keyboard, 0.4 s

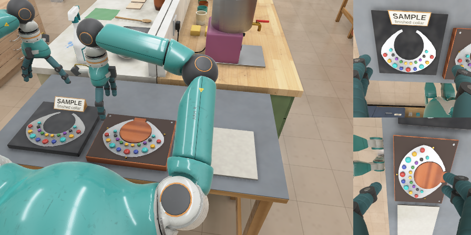R -219 533 654, 0 100 0, 3 0 100, 100, tips 0 -59 145, 12 57 147, -12 57 147. L -454 526 785, 0 100 0, 99 0 -15, 126, tips 0 75 145, 12 -74 147, -12 -74 147. Base. Camera 757, 0 67 74, 100 0 0

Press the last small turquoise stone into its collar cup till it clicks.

esc
